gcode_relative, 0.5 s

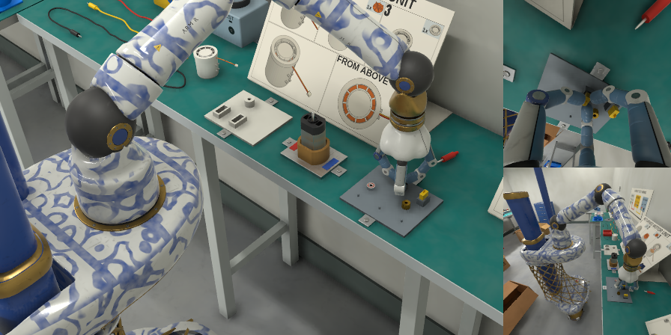R 481 -292 24, 1 0 -100, 0 -100 0, 10, tips 0 -12 131, 12 7 133, -12 7 133. Base. Camera -404 -877 1031, 49 56 -67, 71 -70 -7

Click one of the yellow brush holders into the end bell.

G91 G1 X-4.3 Y28.2 Z48.8 A0.0 B0.0 C0.0 S0.0
